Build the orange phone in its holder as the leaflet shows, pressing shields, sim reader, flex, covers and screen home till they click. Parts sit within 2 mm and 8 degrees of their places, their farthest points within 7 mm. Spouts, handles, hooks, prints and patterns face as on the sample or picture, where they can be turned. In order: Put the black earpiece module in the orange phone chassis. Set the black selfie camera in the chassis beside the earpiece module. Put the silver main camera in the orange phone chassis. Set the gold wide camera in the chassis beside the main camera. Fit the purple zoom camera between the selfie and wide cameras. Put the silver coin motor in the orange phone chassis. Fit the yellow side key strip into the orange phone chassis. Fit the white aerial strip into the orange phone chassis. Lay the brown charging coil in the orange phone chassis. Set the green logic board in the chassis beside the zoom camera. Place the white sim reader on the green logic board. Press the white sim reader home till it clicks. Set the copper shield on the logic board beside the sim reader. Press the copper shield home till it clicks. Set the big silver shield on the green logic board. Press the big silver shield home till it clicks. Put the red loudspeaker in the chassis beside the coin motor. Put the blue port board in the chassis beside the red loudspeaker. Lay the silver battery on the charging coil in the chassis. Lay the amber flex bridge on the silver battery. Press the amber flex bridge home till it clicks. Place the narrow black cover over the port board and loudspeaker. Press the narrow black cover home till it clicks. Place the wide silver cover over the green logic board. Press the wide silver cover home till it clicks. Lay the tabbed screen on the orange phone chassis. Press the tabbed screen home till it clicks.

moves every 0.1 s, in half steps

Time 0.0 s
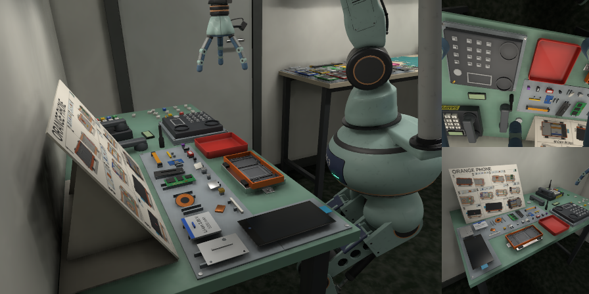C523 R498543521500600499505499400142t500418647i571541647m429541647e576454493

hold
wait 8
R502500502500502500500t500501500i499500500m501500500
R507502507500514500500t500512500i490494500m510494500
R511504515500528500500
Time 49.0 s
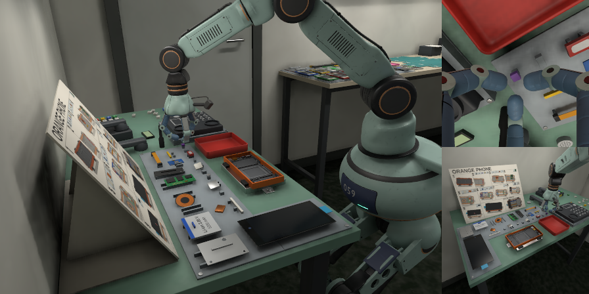C523 R466594487500600500439500420021t500482632i516509632m484509632e546499478

R500506500
R500508500
R500512500
R502516501
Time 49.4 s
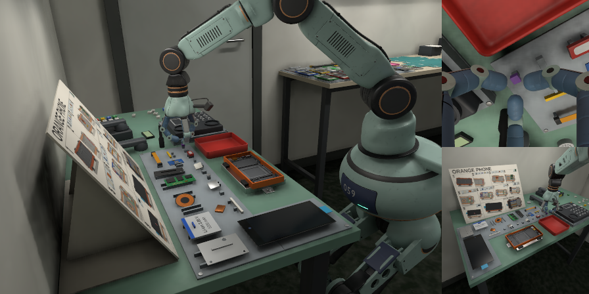C523 R466595487500600500440500420021t500482632i516509632m484509632e545499478

R502514501
R500510500
hold
hold
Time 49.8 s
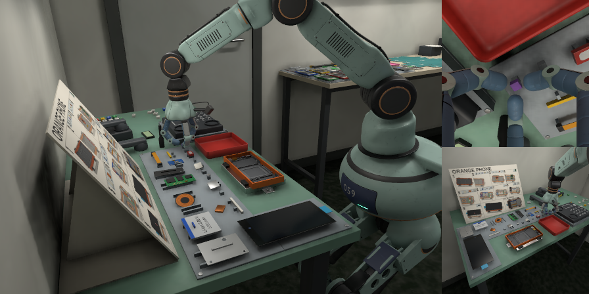C523 R466598487500600500440500420021t500482632i516509632m484509632e545500478

hold
Rt500505500i496498500m504498500
hold
Rt500505500i496498500m504498500
Rt500504500i496497500m504497500
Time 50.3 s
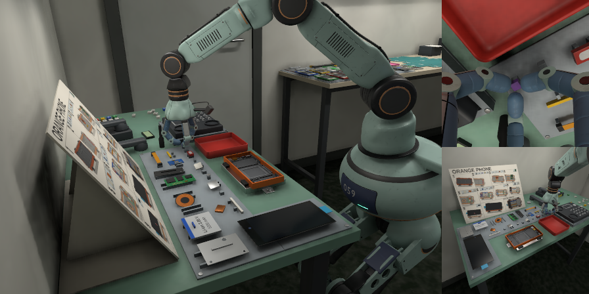C523 R466598487500600500440500420012t500487632i512507633m487507632e545500478

Rt500504500i496497500m504497500
Rt500504500i496497500m504497500
Rt500500499i499500500m501500500
Rt500502498i497499497m503499497
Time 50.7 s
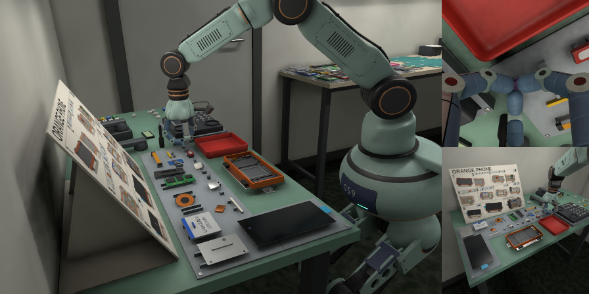C523 R466598487500600500440500420007t500489633i510505634m490506634e545500478

R501492498
R504472498
R517460487503498502500m503498498
R540462468510498504500
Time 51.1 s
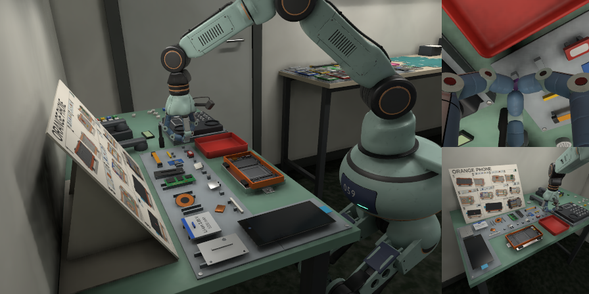C523 R467594487500600500440500420007t500489632i510506632m490506633e548497477

R562474451511500505500
R571488445511500505500
R576496441511500505500
R576500441511500505500
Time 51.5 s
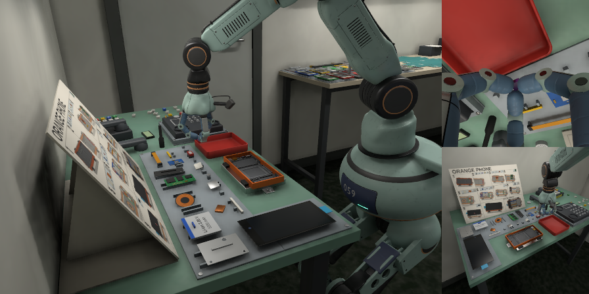C523 R483590474495599510440505420007t500489632i510506632m490506633e562486470

R579500440511500505500
R579498440511500505500
R575500443510500504500
R571502445510500504500
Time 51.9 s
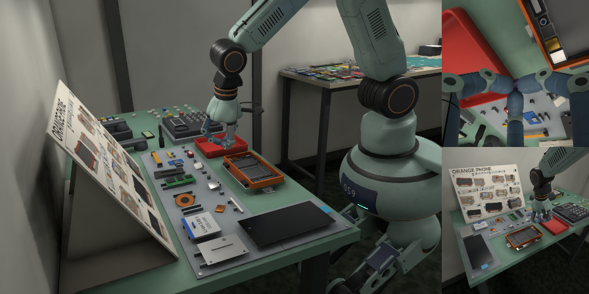C523 R500590462491598519439509421007t500489632i510506632m490506633e575479466

R558506456511500502500
R538514469510500504500
R519514484506500501500
R509506494
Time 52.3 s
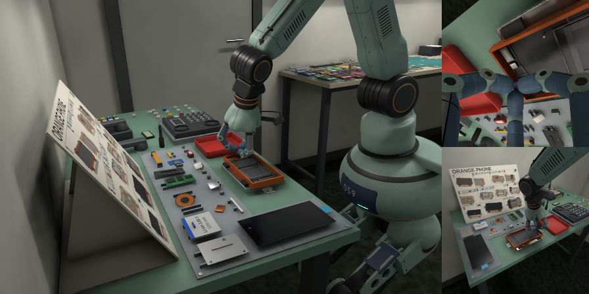C523 R509592455488596526439514422007t500489632i510506632m490506633e579477464

R501502498500500500500
hold
hold
R500506500503500499500
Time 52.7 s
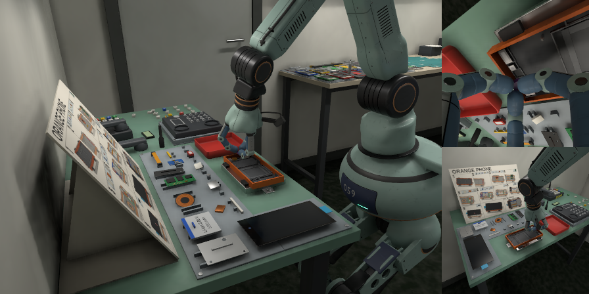C523 R509592454488596526439514422007t500489632i510506632m490506633e579477463

R500514500505502499500i498498499
R500516500505502499500
R500514500505500499500
R499508502
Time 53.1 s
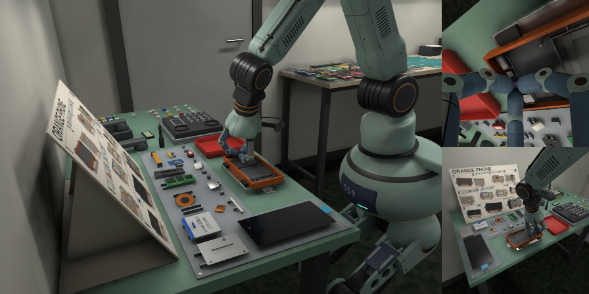C523 R509595455489595530439517423007t500489633i510506633m490506633e576479462

hold
hold
hold
R500500500500504500500
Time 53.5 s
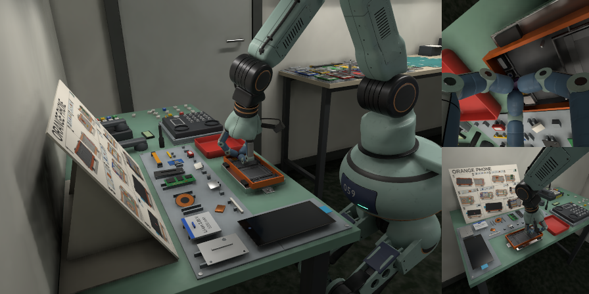C523 R509595455489595531438518423007t500489633i510506633m490506633e575479462

R500500500500506500500
hold
hold
R500500500498500503500
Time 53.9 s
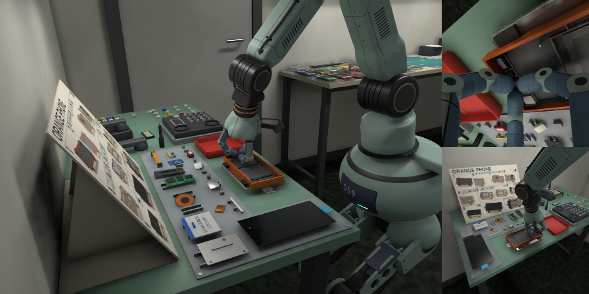C523 R509596455490595531437517425007t500489633i510506633m490506633e575479462

R500500500499500506500
hold
R501500498
hold
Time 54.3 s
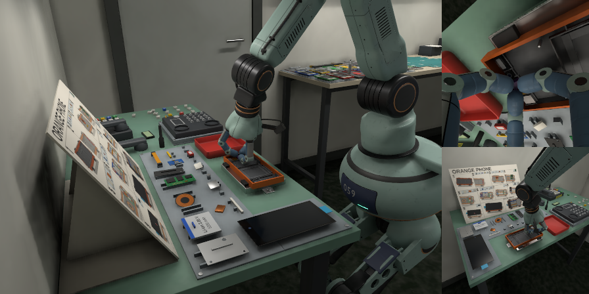C523 R509595455487595530436516425007t500489633i510506633m490506633e576479462

hold
Rt500501499m502498499
Ri499499500m501499500
Rt500499500i501501500m499501500
Rt500497500i503502500m498502500
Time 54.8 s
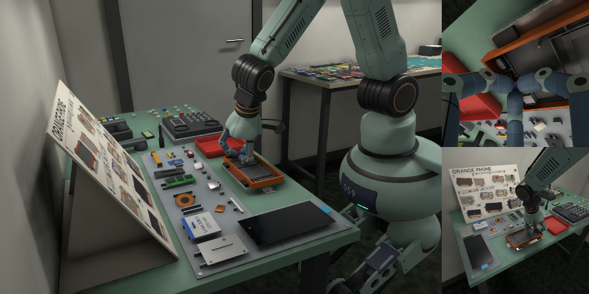C523 R509595455487594530436516425007t500489632i510506633m490506633e576479462

hold
hold
Rm499500500
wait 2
R498500503t500495500i504502500m496502500
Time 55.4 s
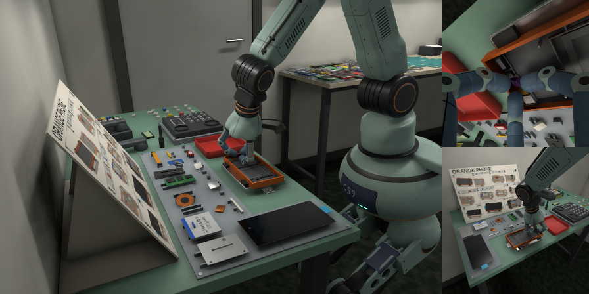C523 R509595455487594530436516425013t500486633i513507633m488507633e576479462

R498498508
R498498508m496502500
R498498508
R496498507m498501500
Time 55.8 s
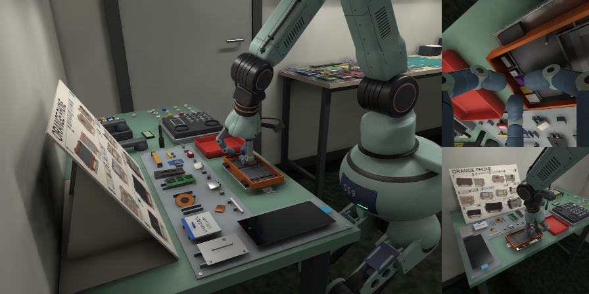C523 R508595456487595530436516425021t500481632i517509633m484509632e576478462

R496500507
R499500506
R499498506
hold
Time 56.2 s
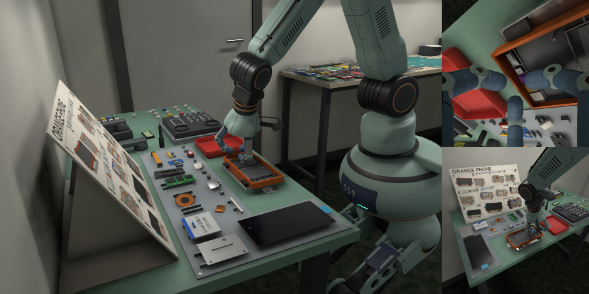C523 R508595457487595530436516424023t500481632i518510633m483510632e576478463

Ri499500499m501500500
hold
hold
Ri499500500
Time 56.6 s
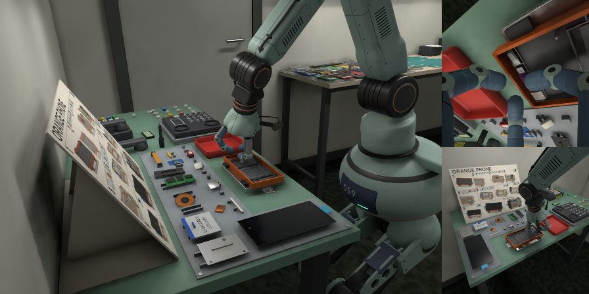C523 R508595458487595530436516425023t500481633i517510632m484510632e576478463

hold
R500498500498500499500
R501488498494500499500
R505480496487500494500
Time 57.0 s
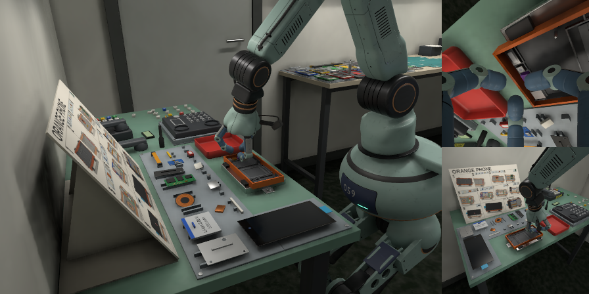C523 R508594457488595528436514424022t500481633i516510632m484510632e577478463

R511484493478502489500
R511494493471502487500
R508498495468500487500
R505500496470500488500
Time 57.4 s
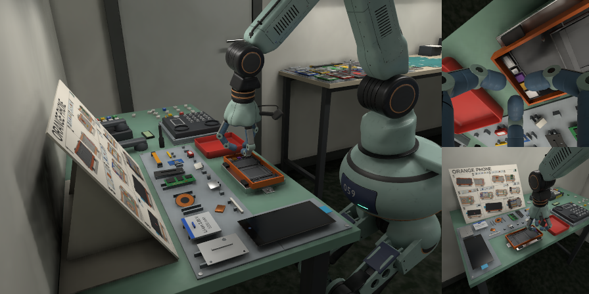C523 R510592455497600508437504423022t500481633i516510632m484510632e579476467

R504500498481500493500
hold
hold
R498498499t500501500i500499500m501499500
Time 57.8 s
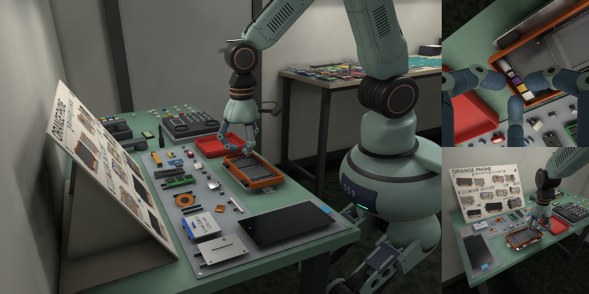C523 R511591455500600500437499422022t500481633i516510632m484510632e579476467

R489492491500508500500t500502499i498499499m502498499
R479488480500518500500t500506497i492495496m508495496
R464492466500524500500t500502499i497498499m503498499
R451498454500528500500t500506497i492496495m508496495
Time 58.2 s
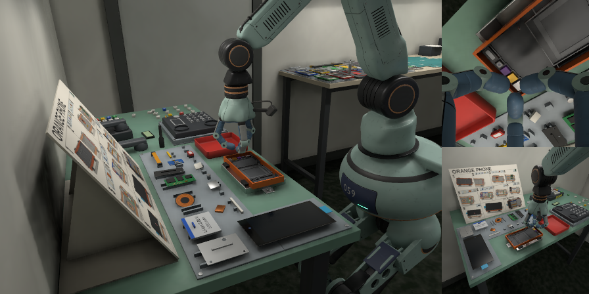C523 R506589450500600500429499430011t500485631i512507630m489506630e576478466

R440500445500530500500t500501500i499499500m501499500
R437500443500530500500t500505498i493496496m507496496
R442506446500530500500t500497503i505503504m495503504
R451514454499528502500
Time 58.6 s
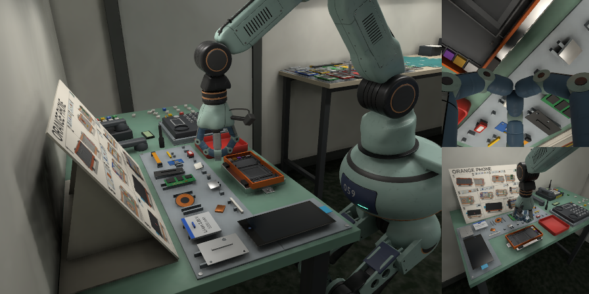C523 R493590438501600500414501448004t500488630i508505629m492504629e565485461

R468524469499524502500
R485528486499518502500
R495518497499510502500
hold
